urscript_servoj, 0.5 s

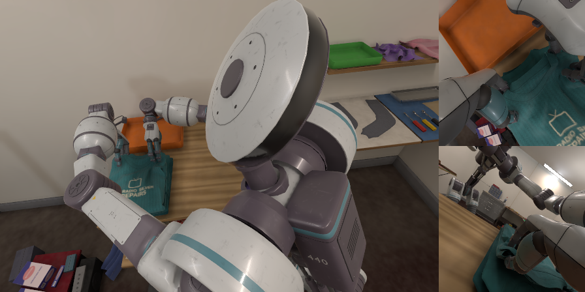R joints 84 31 -52 67 120 -106 -93, 703 -136 869, -30 34 -89, -58 68 46, 23, tips 21 36 153, 30 79 155, 6 79 154. L joints 104 3 -74 46 67 -100 -13, 830 -14 869, -42 59 -68, -40 56 73, 23, tips 21 -36 153, 30 -79 155, 6 -79 154. Torso joints 424. Base. Camera -2 278 1660, 44 -56 -71, -82 -56 -6
servoj([1.4674, 0.5410, -0.9081, 1.1639, 2.1029, -1.8529, -1.6308]) # right
rq_move(206) # right
set_thumb([0.021, 0.036, 0.153]) # right
set_index([0.030, 0.079, 0.155]) # right
set_middle([0.006, 0.079, 0.154]) # right
servoj([1.8129, 0.0471, -1.2979, 0.8098, 1.1700, -1.7450, -0.2288]) # left
rq_move(207) # left
set_thumb([0.021, -0.036, 0.153]) # left
set_index([0.030, -0.079, 0.155]) # left
set_middle([0.006, -0.079, 0.154]) # left
set_torso([0.424])
set_base([0.000, 0.000, 0.0000])

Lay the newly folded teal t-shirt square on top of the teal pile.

servoj([1.4734, 0.5391, -0.9066, 1.1470, 2.0991, -1.8619, -1.6433]) # right
rq_move(207) # right
set_index([0.030, 0.080, 0.154]) # right
servoj([1.8191, 0.0265, -1.2979, 0.7751, 1.1678, -1.7403, -0.2414]) # left
rq_move(206) # left
set_middle([0.006, -0.080, 0.154]) # left
set_base([0.000, 0.000, 0.0003])
